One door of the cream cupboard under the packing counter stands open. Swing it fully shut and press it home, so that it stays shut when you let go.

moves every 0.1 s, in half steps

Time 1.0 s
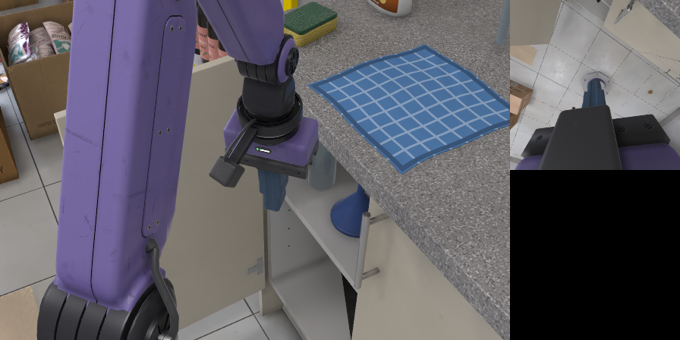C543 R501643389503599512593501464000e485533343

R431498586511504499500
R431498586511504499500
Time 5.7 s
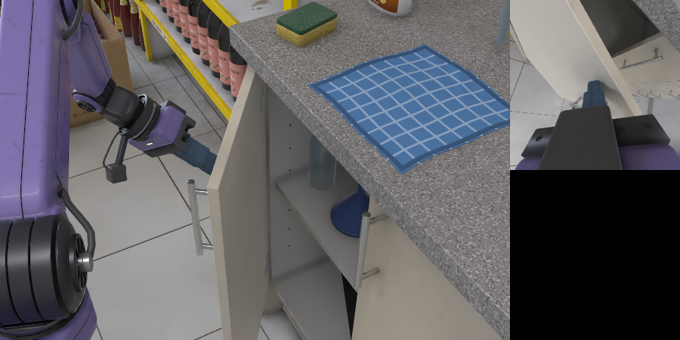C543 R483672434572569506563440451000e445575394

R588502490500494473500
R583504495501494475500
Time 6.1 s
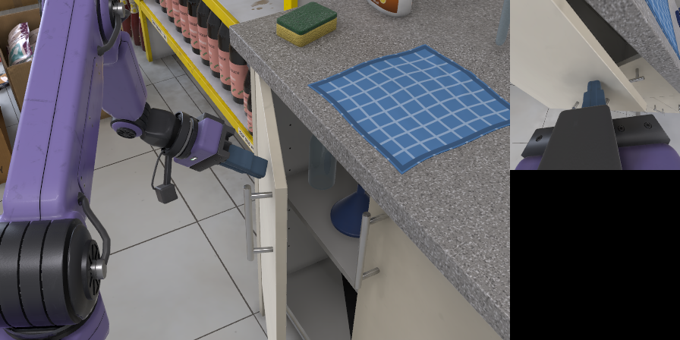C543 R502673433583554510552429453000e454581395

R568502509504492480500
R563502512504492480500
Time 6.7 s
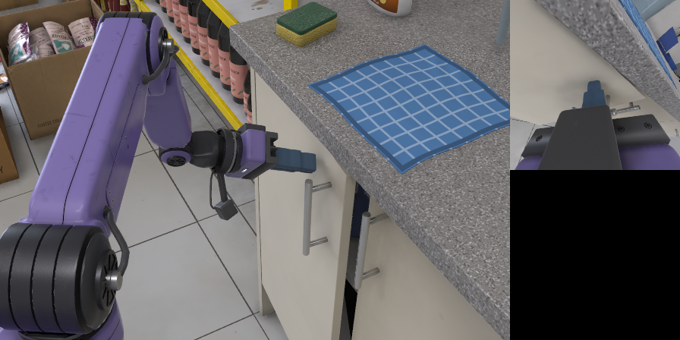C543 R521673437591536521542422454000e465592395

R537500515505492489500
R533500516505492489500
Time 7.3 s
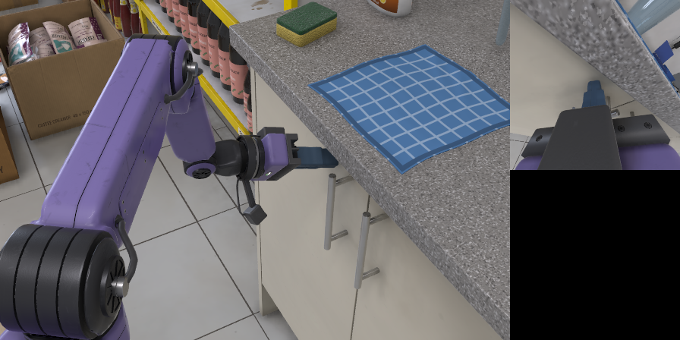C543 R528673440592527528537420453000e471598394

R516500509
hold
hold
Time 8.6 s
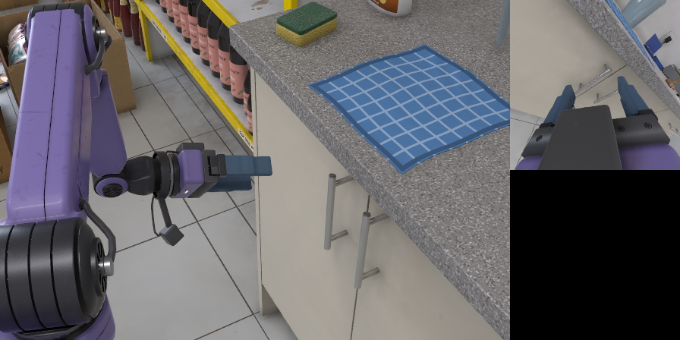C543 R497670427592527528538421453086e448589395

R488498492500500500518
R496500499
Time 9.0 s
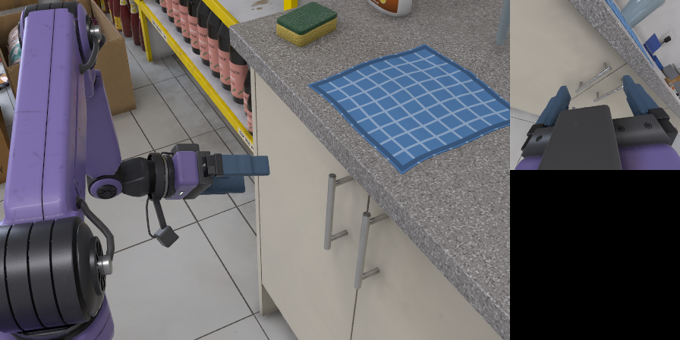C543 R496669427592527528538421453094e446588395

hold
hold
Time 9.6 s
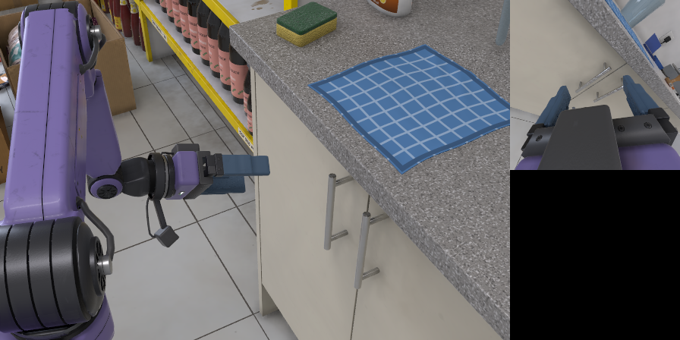C543 R496670427592527528538421453094e446588395

done
